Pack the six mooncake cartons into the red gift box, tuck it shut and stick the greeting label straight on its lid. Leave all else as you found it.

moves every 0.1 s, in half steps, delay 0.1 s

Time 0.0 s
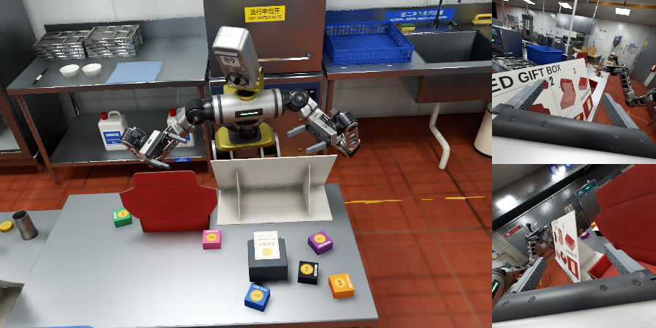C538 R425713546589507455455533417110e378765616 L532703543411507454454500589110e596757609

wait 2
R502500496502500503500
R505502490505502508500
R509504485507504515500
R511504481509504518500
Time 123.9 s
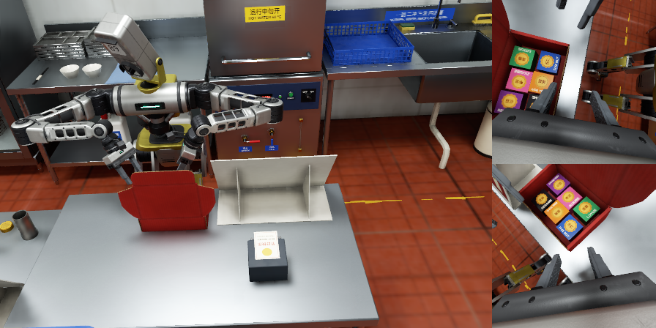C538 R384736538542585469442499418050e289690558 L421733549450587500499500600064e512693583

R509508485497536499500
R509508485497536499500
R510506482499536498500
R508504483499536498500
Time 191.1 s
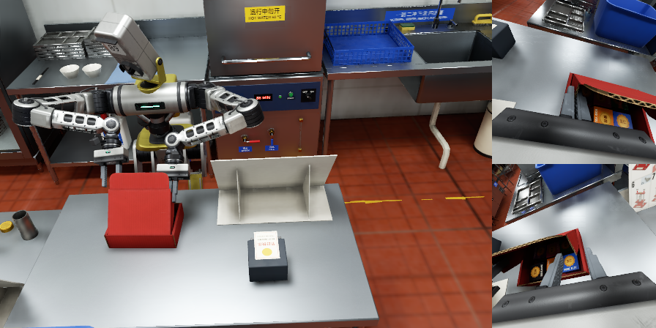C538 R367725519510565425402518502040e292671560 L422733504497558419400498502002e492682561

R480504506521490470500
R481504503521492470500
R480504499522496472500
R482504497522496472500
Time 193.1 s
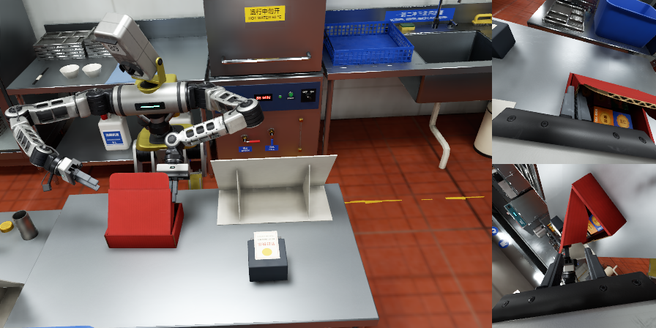C538 R358721515589539475477584550040e267694587 L422733504497558419400498502002e492682561

R510486496523498469500
R510488496524498470500e506508484
R511488495523496473500
R511486495523494473500
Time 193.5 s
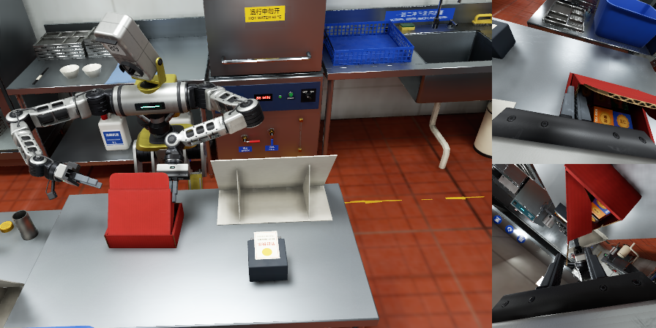C538 R360719514595524482492578562040e268696584 L422733504497558419400498502002e492682561

R512488497525494472500
R514488496526492474500
R515488498527490476500
R521490499523490480500
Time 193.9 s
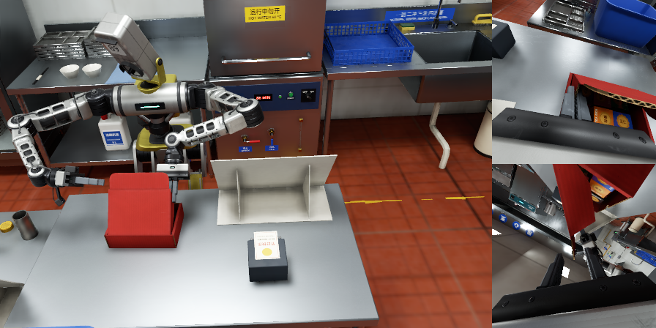C538 R363716513599507491503565576040e271699580 L422733504497558419400498502002e492682561

R532494498519490488500
R541496497511494495500
R547500499
R538500500
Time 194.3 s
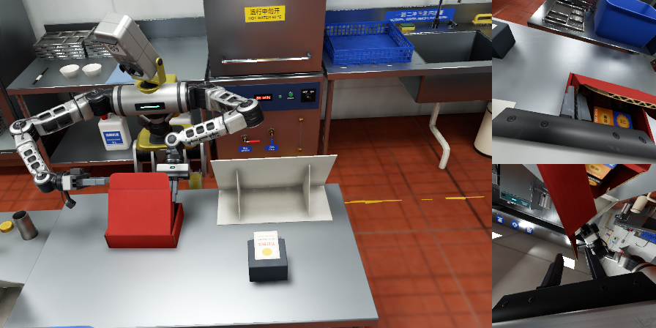C538 R372714513600500497503555584040e276702573 L422733504497558419400498502002e492682561

R521500499500500500500
R509500499
hold
hold
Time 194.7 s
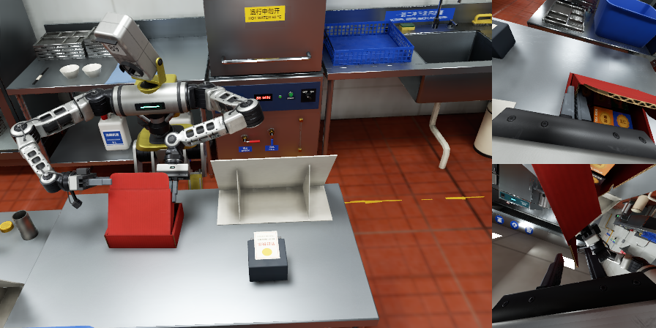C538 R375714513600500497503555584040e277702571 L422733504497558419400498502002e492682561

hold
R500502500500500500460 L500502500503500501528
hold
R500500500 L500500500500500500500
hold
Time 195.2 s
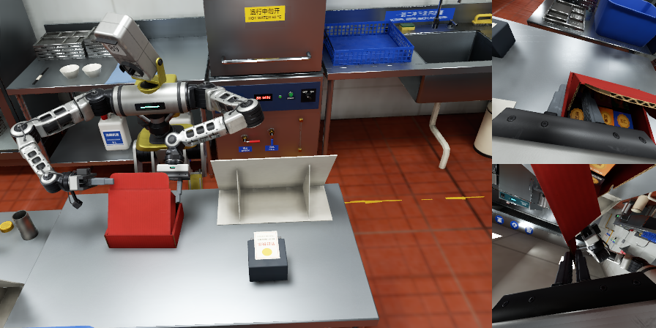C538 R375715513600500497503555584002e277702571 L422734504497559419400498502030e492682561

R498500501496500500500 L500490514
R499500503488502500500 L500472538e506478510
R499502503481502500500 L524466542e528476529
R499504506475502502500 L565478527e565492561
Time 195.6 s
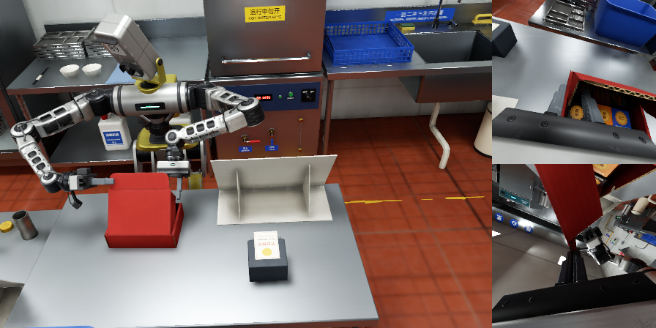C538 R375715513600500496503560580002e276703572 L423730509497558419400498502030e495679564

R500506507471500502500 L580480513506502501500
R501508509466500503500 L559468507514508503500
R501510509466500503500 L529452505521514503500
R500510507466500503500 L508436505525518503500
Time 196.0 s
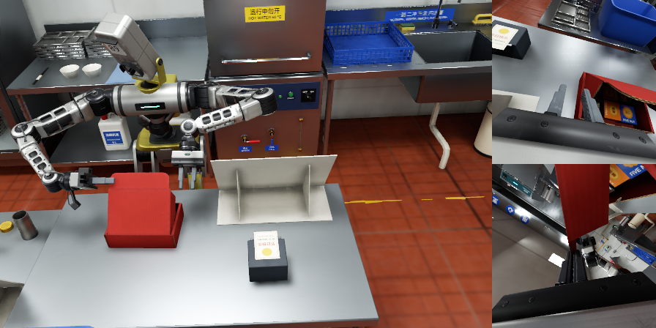C538 R375716515600500496503577564002e276705573 L437723512493564424400496506030e508677580

R502510506465500501500 L489428502530520502500
R500510504465500501500 L479430497531520499500e480452494
R500510504466500503500 L464438485531518497500
R499510503466500503500 L450448470533512493500
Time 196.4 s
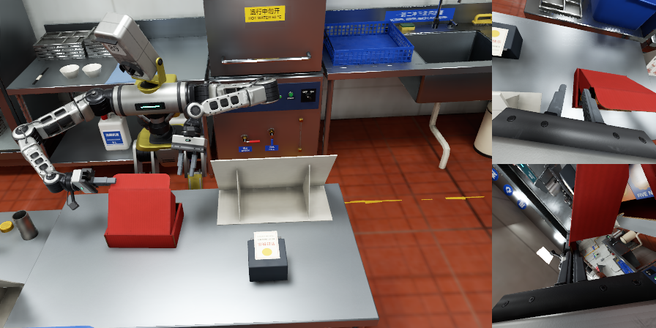C538 R375718516600500496502590544002e275707574 L435710512483577439402493518030e507670581

R499510503465500501500 L438470454531506492500
R500510500463500502500 L430498443523500492500
R500510500463500502500 L430526438516494492500
R500510500466500503500 L434544438509490492500
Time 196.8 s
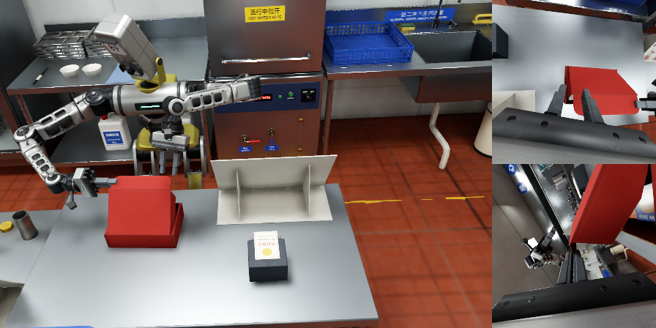C538 R375720517600500496501599514002e276710575 L420703501486590460402494521030e484662562

R500512500466500503500 L441556438504490495500
R499512498465500501500e502506499 L445564440502488496500
R501512497465500501500 L448572445502488496500
R500512496466500503500 L452578447501488497500
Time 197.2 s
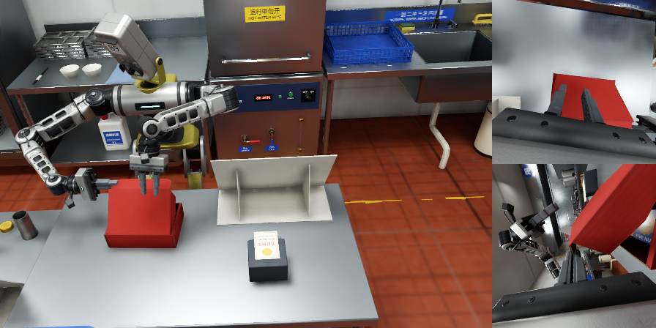C538 R375722517600499496500599487002e276712575 L406716488493593464401498513030e465667552

R500512496466500503500 L457582451499490498500
R500512496466500503500 L463588457501492497500
R500510496466502503500 L470586464501492497500
R500510493465502501500 L478578474501494497500
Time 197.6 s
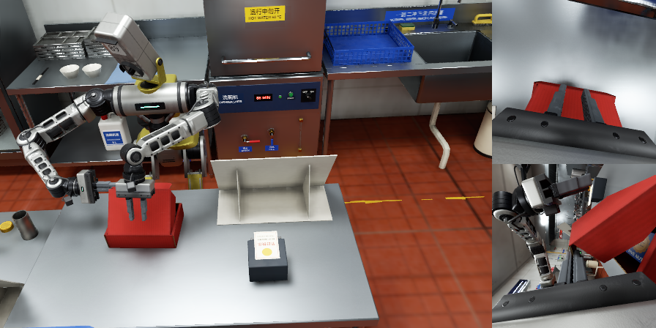C538 R375724516600500496499592461002e277715575 L397734478497594465400499506030e449679546

R500510493465500501500 L488556484
R499510491466502503500 L496526493500500500500
R499510491465502501500 L502506496
R499510491465502501500
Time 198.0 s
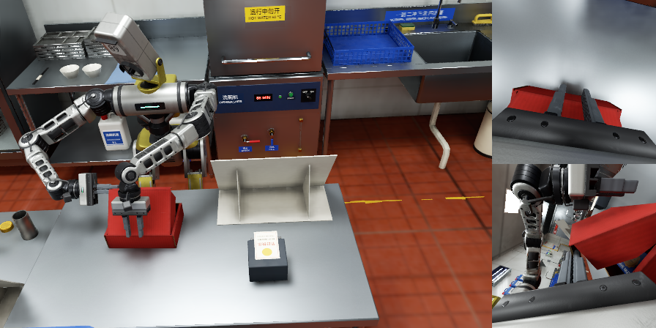C538 R375726515600500496498580441002e278717575 L394744476499594466400500505030e445683545

R500506496
R501502502507502500500
R502500506526502500500
R501500509532502498500 L500500500
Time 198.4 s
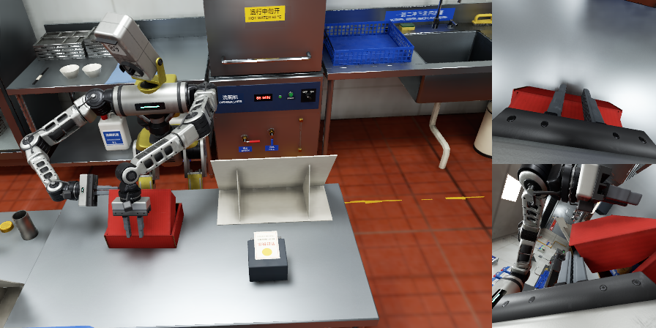C538 R375727515600500496497574433002e278718576 L394744475498594466400500505030e445683545

R501500509534502497500
R500498507534502497500
R500498507532502498500
R500498507532502498500
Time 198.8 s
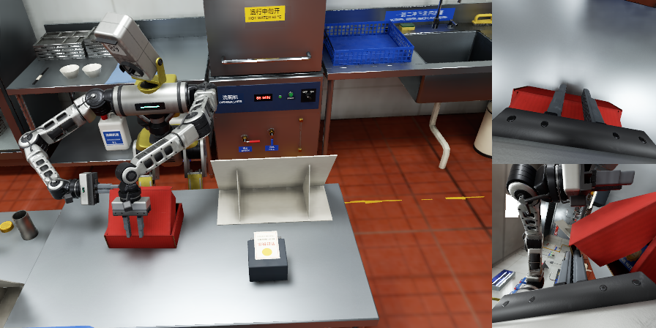C538 R375726517600500496498587452002e277716576 L394744475498594466400500505030e445683545

R500498504532500498500
R501498502529500498500
R501500502523502499500e497488499
R499500503512502500500
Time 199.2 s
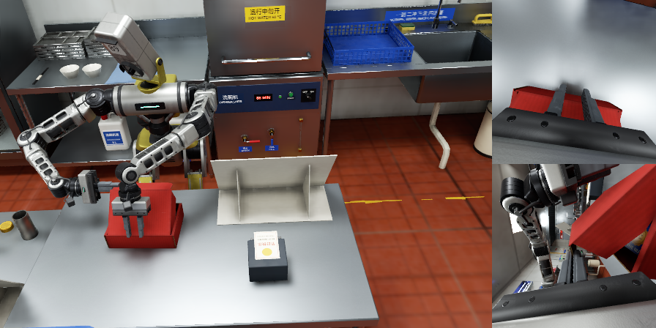C538 R375726519600500496499597476002e276714577 L394744476498594466400500505030e445683545

hold
hold
R500500500
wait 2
R500500500500500500514 L500500500500500500540
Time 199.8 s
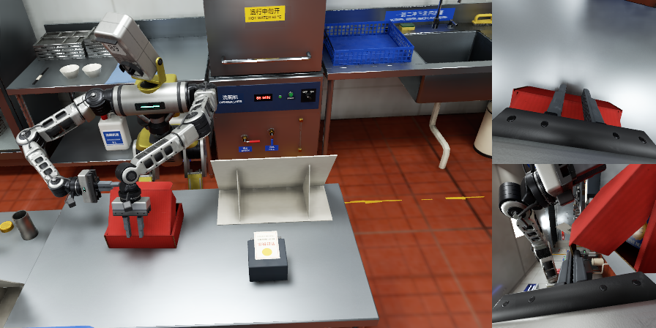C538 R375726519600500496499598479002e276713577 L394744475498594466400500505030e445683545

L500500500500500500540
L500500500500500500540
L500500500500500500535
hold
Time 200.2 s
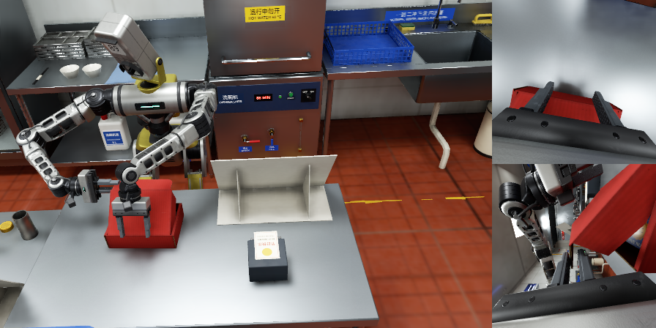C538 R375726519600500496499598479016e276713577 L394744475498594466400500505088e445683545

hold
L501508502
L502520506
L501528509
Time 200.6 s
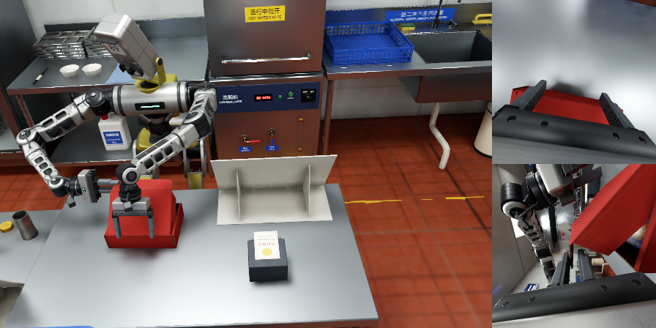C538 R375726519600500496499598479016e276713577 L394746476499594466400500505101e446684545

L499530510
R487500501 L499530510
R463500502 L499530510
R447500503495502503500 L500522507
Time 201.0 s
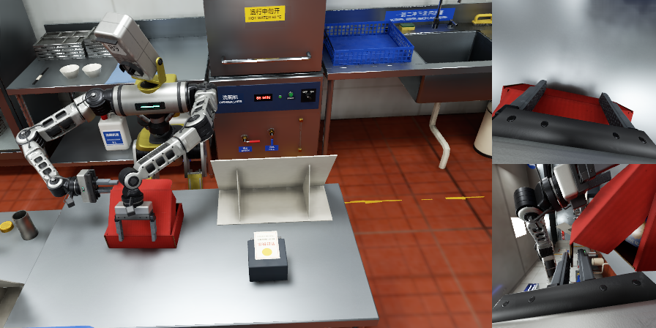C538 R373725519600500496499598479016e275713577 L394752478498594466400500505101e447686545

R444498502485502510500 L499512506
R454494503479498516500
R467492504475494521500
R477492505474494522500
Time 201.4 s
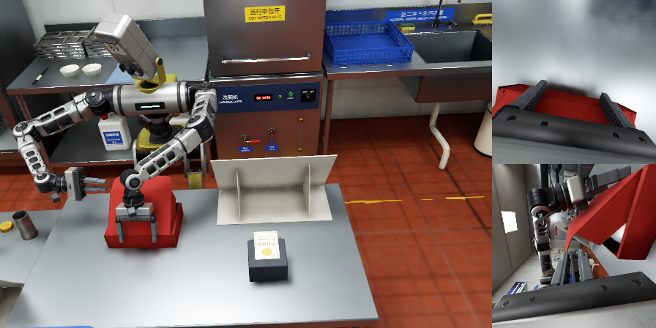C538 R361725520599510496489593465016e270708584 L394753478498594465400499504100e448687545

R483492506475492523500
R487492506475490523500
R492492505474490522500
R496492505475490521500
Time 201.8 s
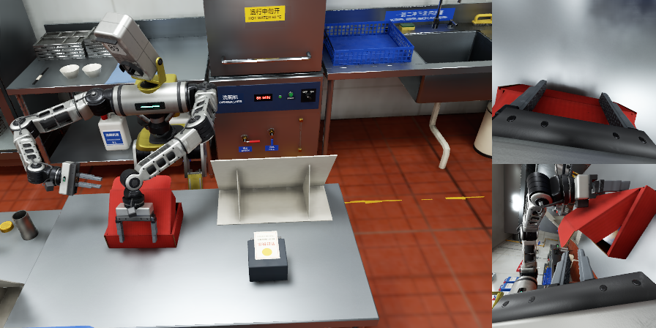C538 R358723521596527499477581446016e269704585 L394753478498594465400499504100e448687545

R498492504475488521500
R500492504475488521500
R505492504475486521500
R506492501475486521500
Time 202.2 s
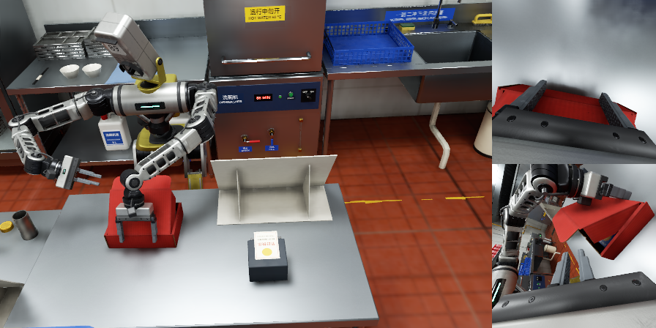C538 R358721522591542501471564429016e270701583 L394753478498594465400499504101e448687545

R507490500474486519500
R512490500474486519500
R514492500474486519500
R518492498474486519500e510484479
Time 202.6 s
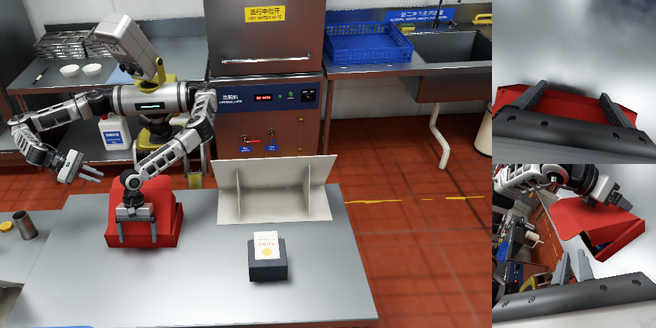C538 R360719522584554501471546416016e271699580 L394753478498594466400500504101e448687545

R519492497474486519500e510480479
R523494495474486519500
R526494493473486517500
R530492491473486517500
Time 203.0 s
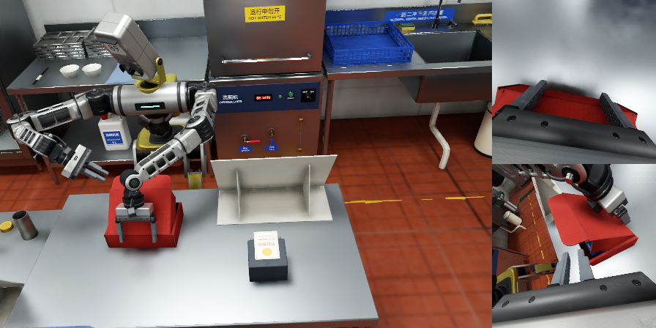C538 R366718521575566496477521405016e274695573 L394753478498594466400500504101e448687545

R536492489473486517500
R541494486472488516500
R545494481470490517500
R548494479470492517500
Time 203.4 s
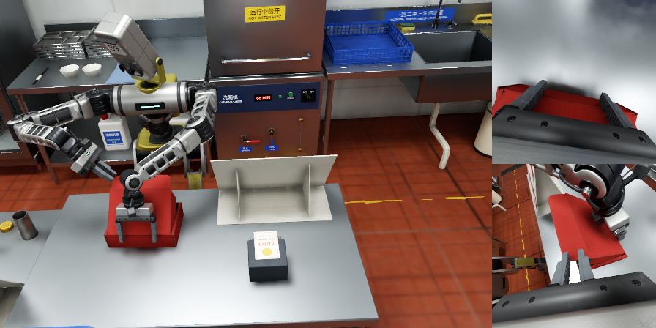C538 R373716519567573489484500401016e279693568 L394753478498594466400500504101e448687545

R551496477470492517500
R545496478475492516500
R529494486479492516500
R515498493487492513500
